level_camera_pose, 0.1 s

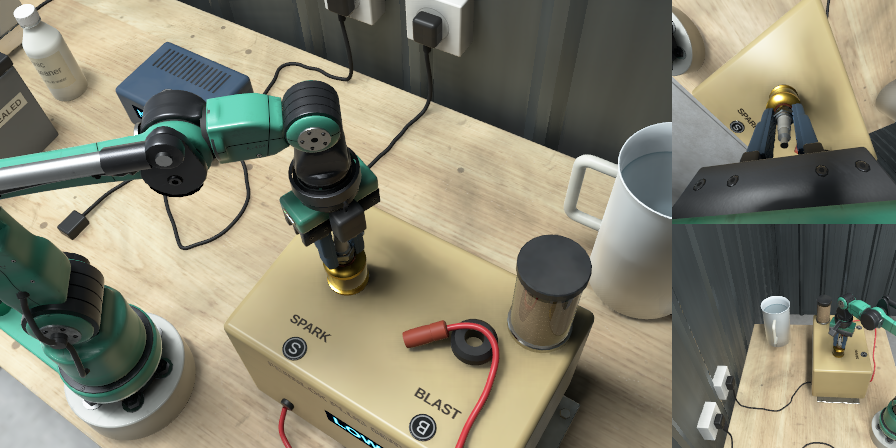R -63 553 356, 0 100 1, 84 -1 55, 18. Camera 1679, -10 82 57, 99 12 0
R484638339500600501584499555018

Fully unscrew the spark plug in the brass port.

R484638339501600501549499587000
